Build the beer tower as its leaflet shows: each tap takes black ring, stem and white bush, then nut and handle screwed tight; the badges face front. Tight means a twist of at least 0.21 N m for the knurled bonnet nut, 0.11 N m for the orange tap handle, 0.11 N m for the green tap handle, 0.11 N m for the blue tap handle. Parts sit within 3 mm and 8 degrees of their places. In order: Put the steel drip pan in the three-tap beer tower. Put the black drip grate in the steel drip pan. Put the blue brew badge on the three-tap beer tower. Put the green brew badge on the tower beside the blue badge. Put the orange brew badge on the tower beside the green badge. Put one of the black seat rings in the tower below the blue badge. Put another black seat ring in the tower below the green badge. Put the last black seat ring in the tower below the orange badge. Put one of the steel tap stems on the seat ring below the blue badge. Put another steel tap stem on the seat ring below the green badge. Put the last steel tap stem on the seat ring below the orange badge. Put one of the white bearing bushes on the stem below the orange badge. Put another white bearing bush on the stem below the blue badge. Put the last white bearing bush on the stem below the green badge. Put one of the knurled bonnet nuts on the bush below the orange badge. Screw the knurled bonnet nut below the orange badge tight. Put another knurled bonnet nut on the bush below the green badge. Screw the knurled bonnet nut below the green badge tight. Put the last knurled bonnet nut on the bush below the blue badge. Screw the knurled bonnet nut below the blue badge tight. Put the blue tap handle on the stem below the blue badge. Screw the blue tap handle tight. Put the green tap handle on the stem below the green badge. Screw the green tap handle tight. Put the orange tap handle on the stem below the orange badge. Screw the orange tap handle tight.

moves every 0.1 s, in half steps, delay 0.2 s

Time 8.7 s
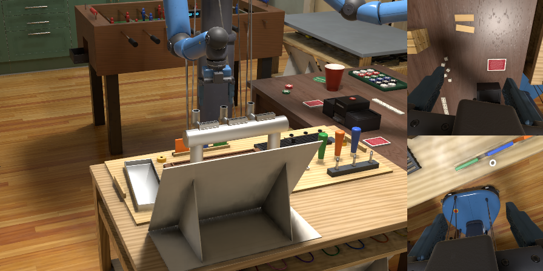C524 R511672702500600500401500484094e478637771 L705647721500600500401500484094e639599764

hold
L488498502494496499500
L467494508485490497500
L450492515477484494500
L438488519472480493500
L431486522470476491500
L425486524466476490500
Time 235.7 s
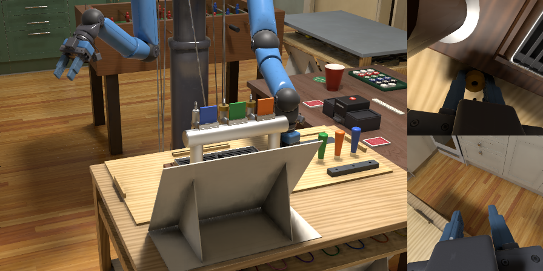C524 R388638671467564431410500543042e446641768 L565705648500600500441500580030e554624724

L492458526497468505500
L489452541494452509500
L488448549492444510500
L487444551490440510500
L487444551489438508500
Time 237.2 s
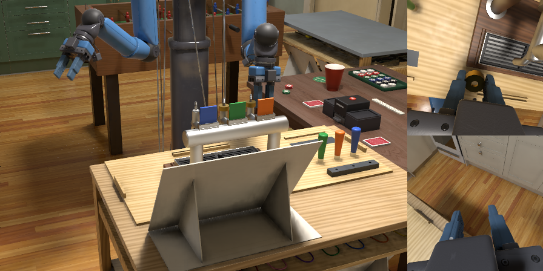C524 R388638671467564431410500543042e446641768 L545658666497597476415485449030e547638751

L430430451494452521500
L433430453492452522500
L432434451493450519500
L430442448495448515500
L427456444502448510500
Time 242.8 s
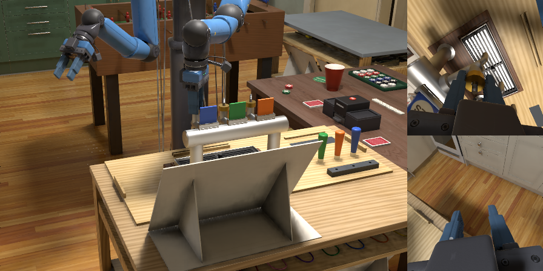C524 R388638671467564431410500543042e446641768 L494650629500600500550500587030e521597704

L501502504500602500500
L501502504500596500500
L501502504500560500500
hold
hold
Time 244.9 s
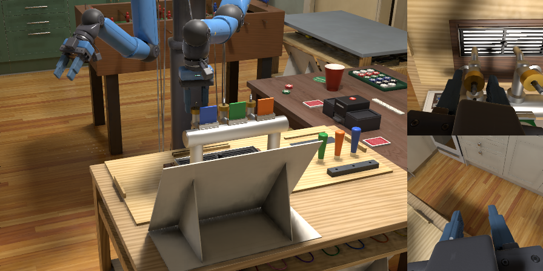C524 R388638671467564431410500543042e446641768 L495650629500600500598500519040e521597704

L500502500500402500500
L500500500500394500500
L500498500500394500500
L500498500500396500500
L500500500500396500500
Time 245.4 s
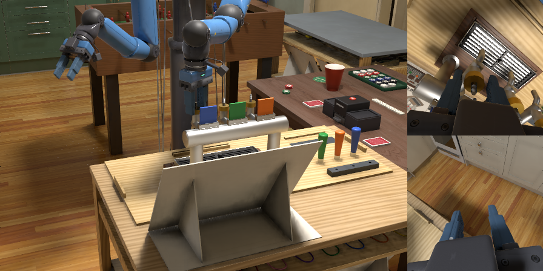C524 R388638671467564431410500543042e446641768 L495650629500600500549500587040e521597704

L500500502500394500500
L500500502500394500500
L500500500500394500500
L500500500500394500500
L500498500500396500500
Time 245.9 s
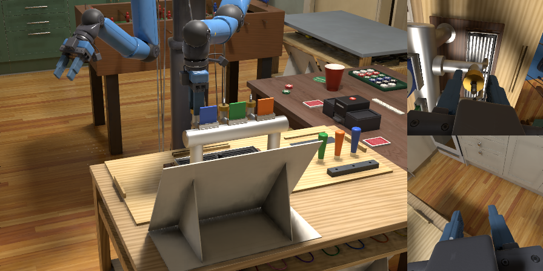C524 R388638671467564431410500543042e446641768 L495650629500600500453500588040e521597704

L500498500500396500500
L500498500500394500500
L500500500500394500500
L500500500500394500500
L500500500500394500500
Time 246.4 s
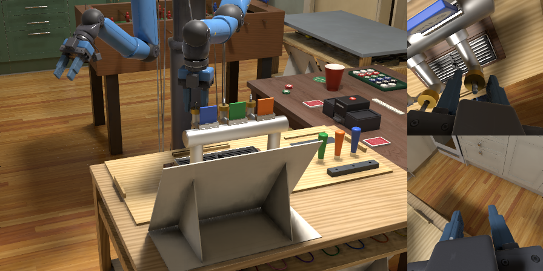C524 R388638671467564431410500543042e446641768 L495650629500600500400500507040e521597704

L500500500500396500500
L500500500500396500500
L500500502500394500500
L500500502500394500500
L500500500500394500500
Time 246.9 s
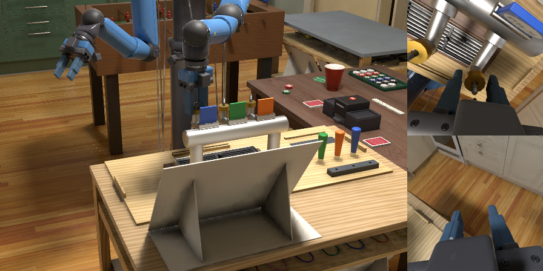C524 R388638671467564431410500543042e446641768 L495650629500600500440500420040e521597704

L500498500500394500500
L500498500500396500500
L500500500500396500500
L500500500498394500500
L500500502498422500500
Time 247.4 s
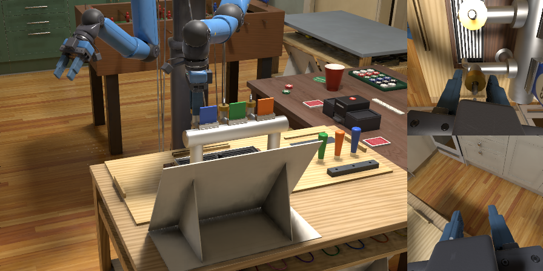C524 R388638671467564431410500543042e446641768 L494650629500600501536501407040e521596704

L500500502500466500500
hold
hold
L500498500500500500460
hold
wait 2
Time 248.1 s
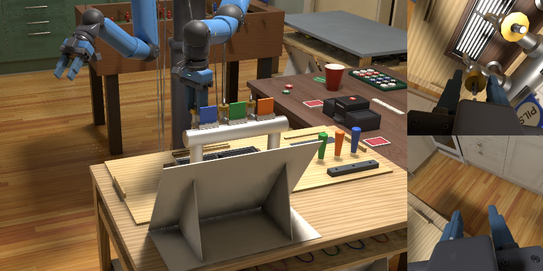C524 R388638671467564431410500543042e446641768 L495650629500600500566500425040e521597704

hold
hold
L498500502500502500500
L498500502500528500500
L498500502500572500500
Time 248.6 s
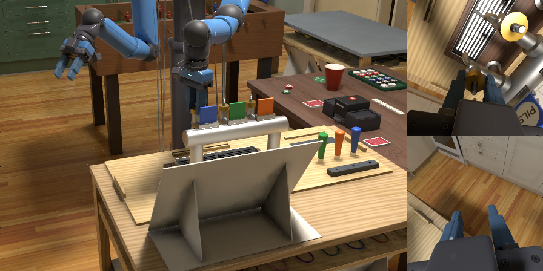C524 R388638671467564431410500543042e446641768 L495650629500600500566500425031e521597704

L498500502500598500500
L498500502500606500500
L498500502500608500500
L498500502500606500500
L498500502500588500500
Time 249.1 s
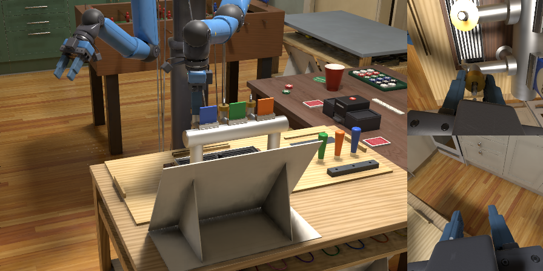C524 R388638671467564431410500543042e446641768 L495650629500600500477500403031e521597704

L498500502500560500500
L498500502500542500500
L498500502500536500500
L498500502500536500500
L498500502500536500500
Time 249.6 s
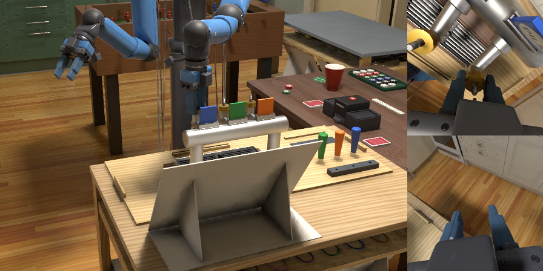C524 R388638671467564431410500543042e446641768 L495650629500600500435500424031e521597704

L498500502500554500500
L498500502500582500500
L498500502500600500500
L498500502500606500500
L498500502500608500500
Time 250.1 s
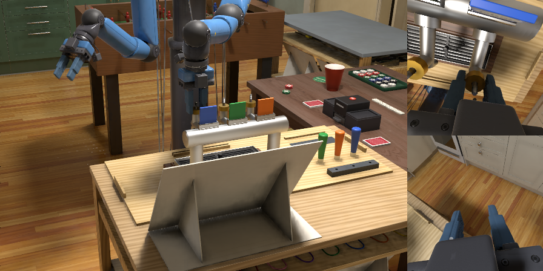C524 R388638671467564431410500543042e446641768 L495650629500600500403500477031e521597704

L498500502500606500500
L498500502500588500500
L498500502500560500500
L500500502500542500500
L500500502500536500500
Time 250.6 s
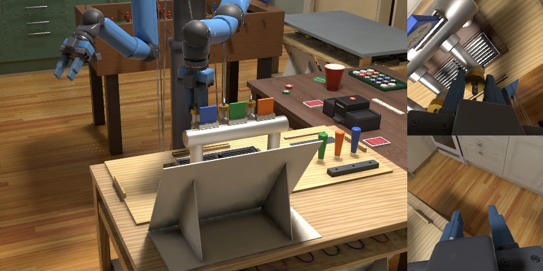C524 R388638671467564431410500543042e446641768 L494650629500600500418500558031e521597704

L500500502500534500500
L500500502500534500500
L500500502500554500500
L500500502500582500500
L500500502500600500500
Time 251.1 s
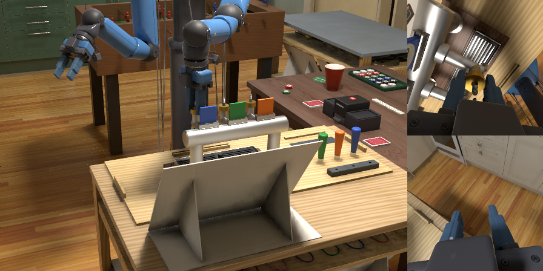C524 R387638671467564431410500543042e446641768 L494650629500600500447500585031e521597704

L500500502500604500500
L500500502500606500500
L500500502500606500500
L500500502500606500500
L500500502500606500500
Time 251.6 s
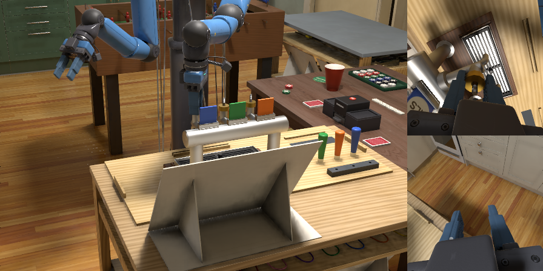C524 R388638671467564431410500543042e446641768 L494650629500600500541500591031e521597704

L500500502500588500500
L500500502500558500500
L500500502500540500500
L500500502500536500500
L500500500500534500500
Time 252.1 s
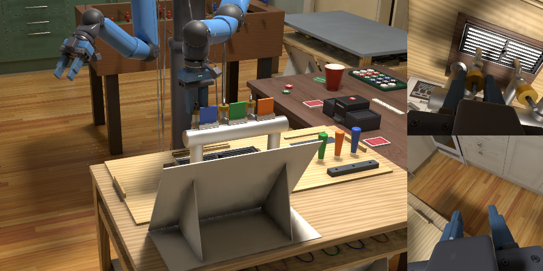C524 R388638671467564431410500543042e446641768 L495650629500600500591500542031e521597704

L500500500500534500500
L500500500500526500500
hold
hold
L500500502500500500510
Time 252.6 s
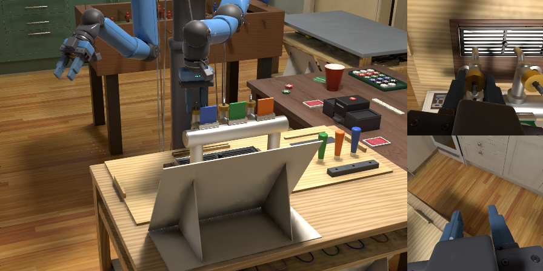C524 R388638671467564431410500543042e446641768 L495650629500600500598500519031e521597704

L500500502500500500509
hold
hold
hold
L500498498500472500500
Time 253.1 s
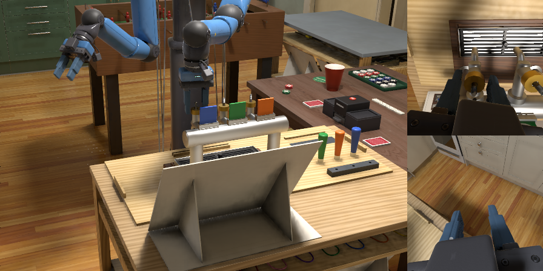C524 R388638671467564431410500543042e446641768 L495651629500600500598500519041e521597704

L500498498500428500500
L500500500500402500500
L500500502500396500500
L500498502500396500500
L500498500500394500500
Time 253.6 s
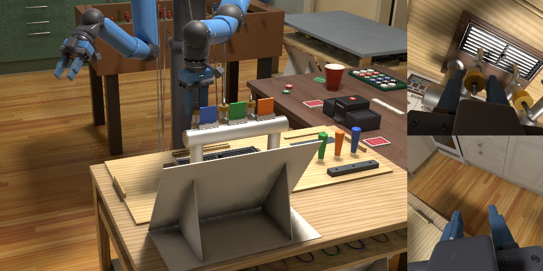C524 R388638671467564431410500543042e446641768 L495650629500600500567500575040e521597704

L500500500500394500500
L500500500500394500500
L500500500500394500500
L500498500500394500500
L500498500500396500500
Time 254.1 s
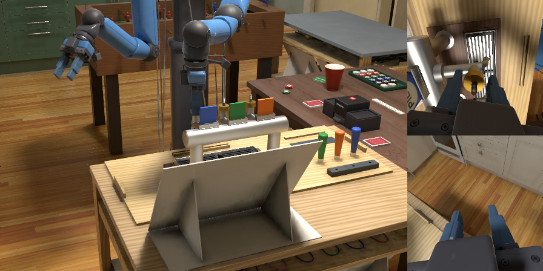C524 R388638671467564431410500543042e446641768 L495650629500600500472500596040e521597704

L500500500500396500500
L500500502500394500500
L500500502500394500500
L500500500500394500500
L500498500500394500500
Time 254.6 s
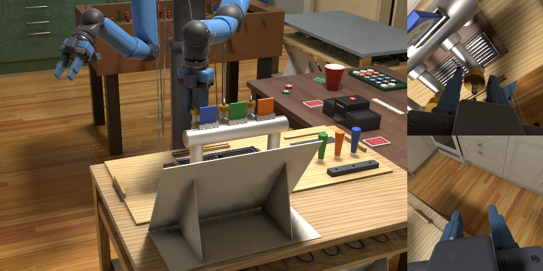C524 R388638671467564431410500543042e446641768 L495650629500600500404500528040e521597704

L500498500500396500500
L500500500500396500500
L500500500500394500500
L500500502500394500500
L500500502500394500500
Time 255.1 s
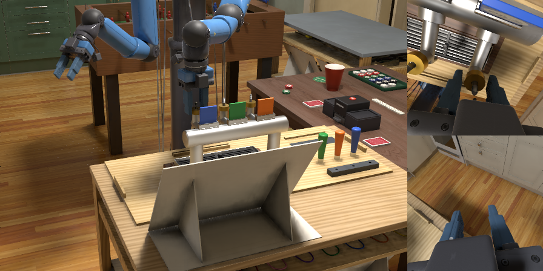C524 R388638671467564431410500543042e446641768 L494650629500600500425500434040e521597704

L500500500500394500500
L500498500500396500500
L500498500498396500500
L500500500498394500500
L500500500500394500500
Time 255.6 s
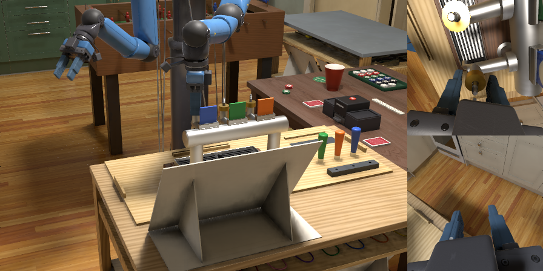C524 R388638671467564431410500543042e446641768 L494650629500600500515500401040e521597704

L500498500500422500500
L500500500500466500500
hold
hold
L500498502500500500460
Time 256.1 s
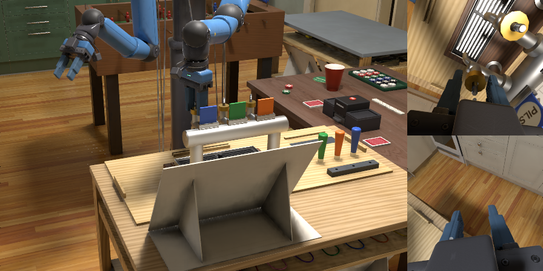C524 R388638671467564431410500543042e446641768 L494650629500600500565500424040e521597704

hold
hold
hold
hold
hold
hold
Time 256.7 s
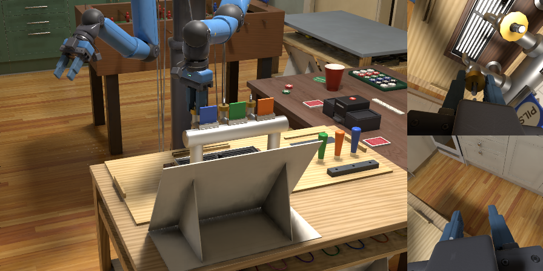C524 R388638671467564431410500543042e446641768 L495650629500600500566500425030e521597704

L498500500500528500500
L498500500500572500500
L498500500500598500500
L498500502500606500500
L498500502500606500500
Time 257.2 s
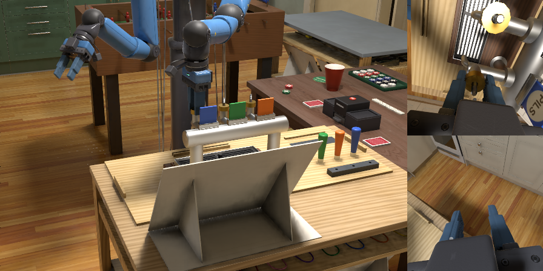C524 R388638671467564431410500543042e446641768 L495650629500600500526500403030e521597704

L498500502500606500500
L498500502500606500500
L498500502500606500500
L498500502500606500500
L498500502500606500500
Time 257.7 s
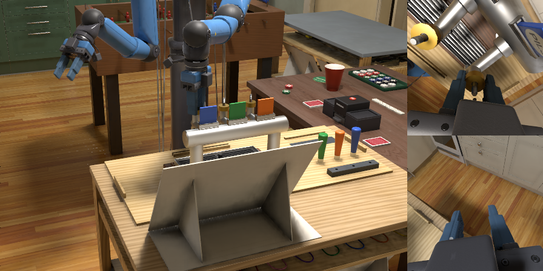C524 R388638671467564431410500543042e446641768 L495650629500600500432500426030e521597704

L498500502500606500500
L498500502500606500500
L499500504500608500500
L499500504500608500500
L499500504500606500500
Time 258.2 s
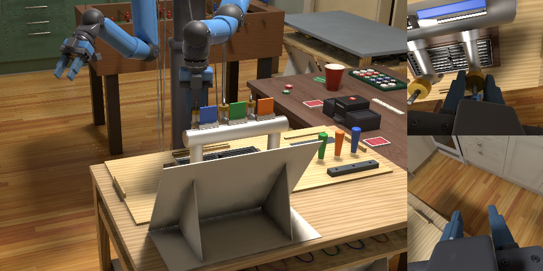C524 R388638671467564431410500543042e446641768 L495650629500600500402500518030e521597704

L499500504500606500500
L500500502500606500500
L500500502500606500500
L500500502500606500500
L500500502500606500500
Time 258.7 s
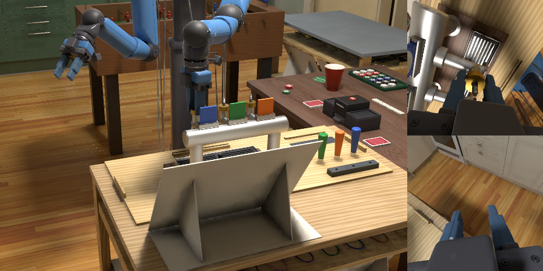C524 R388638671467564431410500543042e446641768 L494651629500600500463500593030e521597704

L500500502500606498500
L500500502500606498500
L500500502500604500500
L500500502500604500500
L500500502500606500500
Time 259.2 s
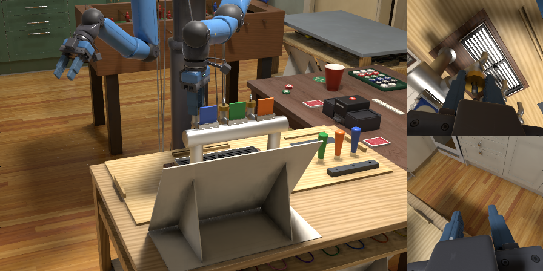C524 R388638671467564431410500543042e446641768 L494651629500600500559500581030e521597704

L500500502500606500500
L500500500500578500500
L500500500500534500500
L500500500500508500500
hold
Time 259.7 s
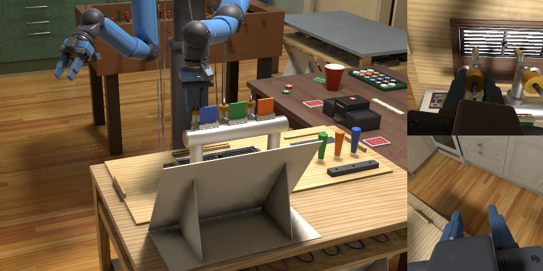C524 R388638671467564431410500543042e446641768 L495651629500600500598500519030e521597704

L500500500500500500510
hold
hold
hold
hold
L500498500500472500500
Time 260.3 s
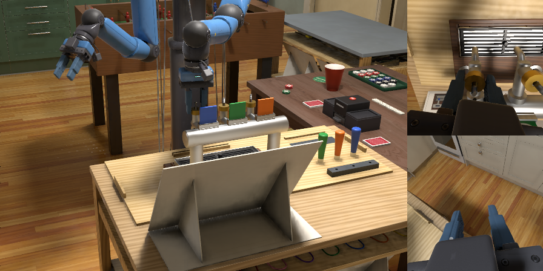C524 R388638671467564431410500543042e446641768 L495651629500600500598500518040e521597704

L500498502500430500500
L500500502500404500500
L500500500500398500500
L500498500500398500500
L500498500500398500500
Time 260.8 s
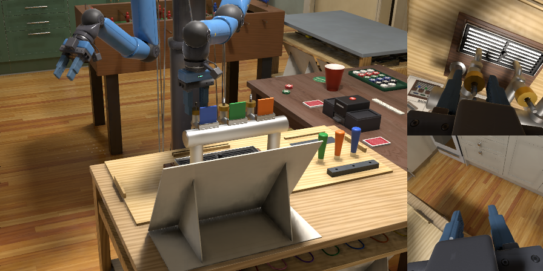C524 R388638671467564431410500543042e446641768 L495651629500600500575500567040e521597704

L500500500500398500500
L500500500500398500500
L500500502500396500500
L500500502500396500500
L500498500500398500500
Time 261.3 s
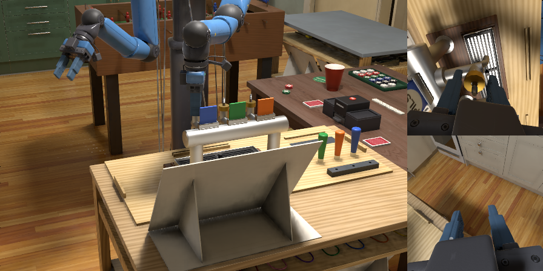C524 R388638671467564431410500543042e446641768 L494651629500600500486500599040e521597704

L500498500500398500500
L500500500500398500500
L500500500500396500500
L500498500500396500500
L500498500500398500500
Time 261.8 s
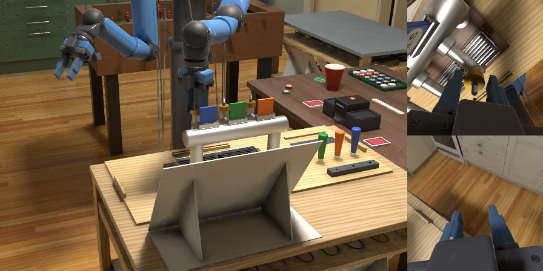C524 R388638671467564431410500543042e446641768 L495651629500600500410500544040e521597704

L500500500500398500500
L500500502500398500500
L500500502500398500500
L500500500500398500500
L500500500500398500500
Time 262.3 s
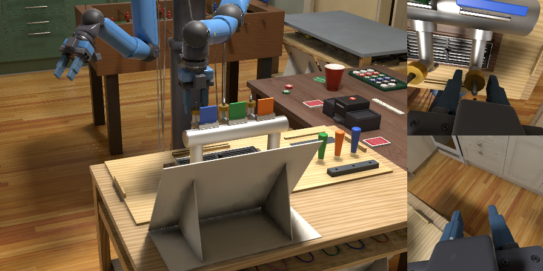C524 R388638671467564431410500543042e446641768 L494651629500600500414500449040e521597704

L500500500500396500500
L500500500500396500500
L500498500498398500500
L500498502498426500500
L500500502500466500500
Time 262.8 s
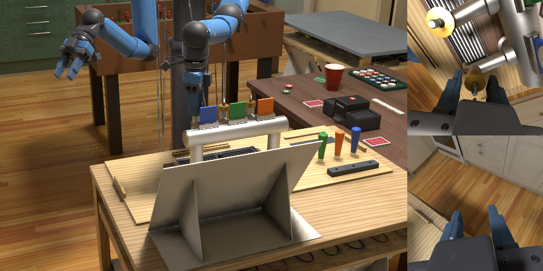C524 R388638671467564431410500543042e446641768 L494651629500600500494500400040e521597704

hold
hold
L500500500500502500460
hold
hold
hold
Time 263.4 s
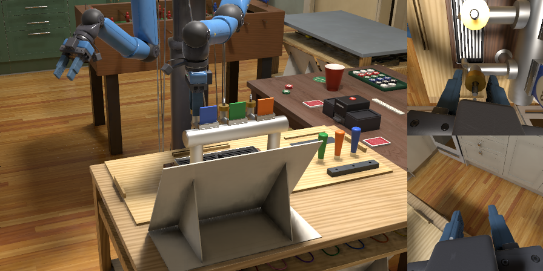C524 R388638671467564431410500543042e446641768 L494651629500600500518500402038e521597704

hold
hold
hold
L500498502500526500500
L500498502500568500500
L500498502500594500500
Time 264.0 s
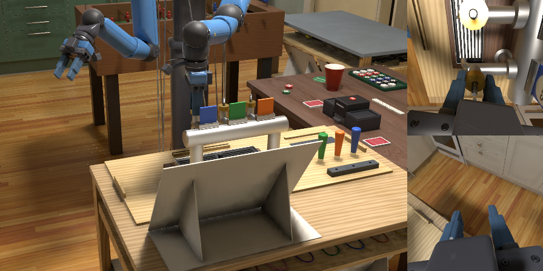C524 R388638671467564431410500543042e446641768 L494651629500600500510500401030e521597704

L500498502500600500500
L500498502500600500500
L500498502500602500500
L500498502500602500500
L500498502500602500500
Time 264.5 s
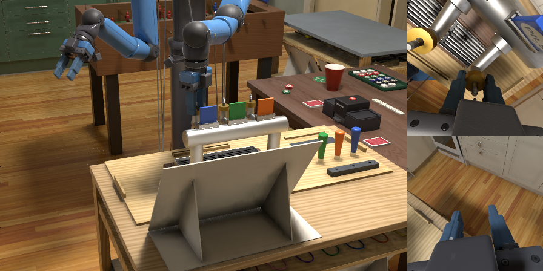C524 R388638671467564431410500543042e446641768 L495651629500600500426500432030e521597704

L500498502500600500500
L500498502500600500500
L498498502500602500500
L498498502500602500500
L498498502500602500500
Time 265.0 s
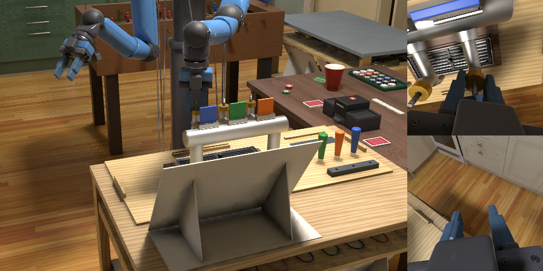C524 R388638671467564431410500543042e446641768 L495651629500600500402500522030e521597704

L498498502500602500500
L498498502500602500500
L498498502500602500500
L498498502500600500500
L498498502500600500500
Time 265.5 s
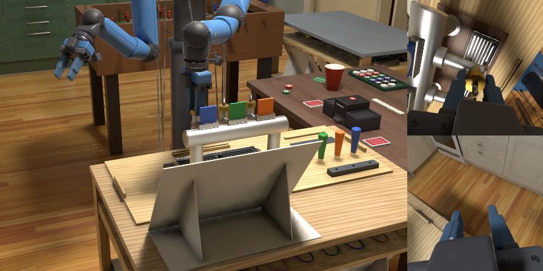C524 R388638671467564431410500543042e446641768 L495651629500600500463500593030e521597704

L498498502500602500500
L498498502500602500500
L498498502500584500500
L498498502500558500500
L498498502500544500500
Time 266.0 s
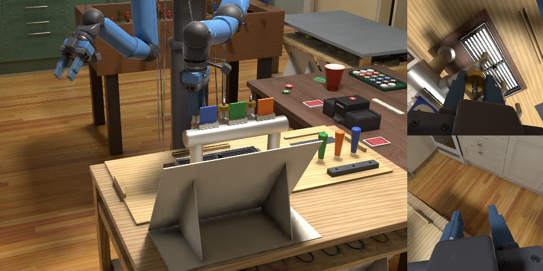C524 R388638671467564431410500543042e446641768 L495651629500600500550500586030e521597704

L498498502500540500500
L498498502500538500500
L500498502500538500500
L500498502500530500500
hold
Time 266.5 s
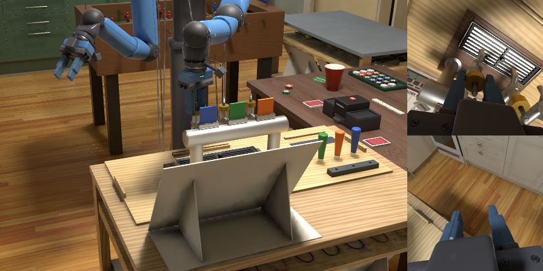C524 R388638671467564431410500543042e446641768 L494651629500600500578500563030e521597704

hold
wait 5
L502498500500502500512
hold
hold
hold
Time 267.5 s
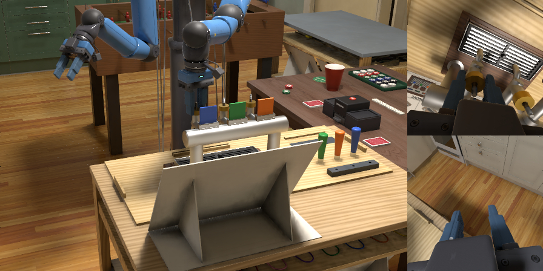C524 R387638671467564431410500543042e446641768 L494651629500600500581500558031e521597704

L502498500500502500500
L508492488
L518484474
L524478465
L530476464498498500500
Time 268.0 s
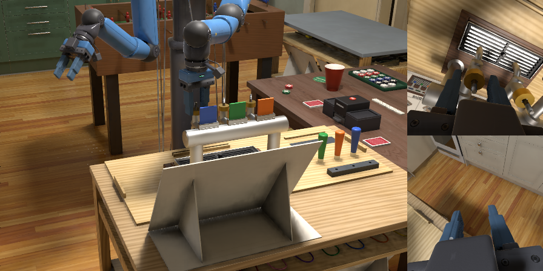C524 R388638671467564431410500543042e446641768 L496650627500600500582500557042e522593702

L540476483494494501500
L547476504489490504500
L557472514487486504500
L573462520483484505500
L585458523481480505500
